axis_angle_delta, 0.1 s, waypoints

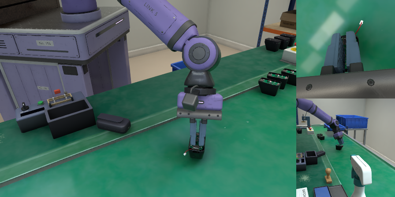R 856 -688 60, 4 -43 -90, -100 -8 0, 7. Camera 878 -1100 413, -26 82 -51, 96 28 -5

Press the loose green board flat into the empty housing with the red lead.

position: 0.0 0.2 -0.7; rotation: 0.71 0.01 0.71 0.8; gripper: 0.0
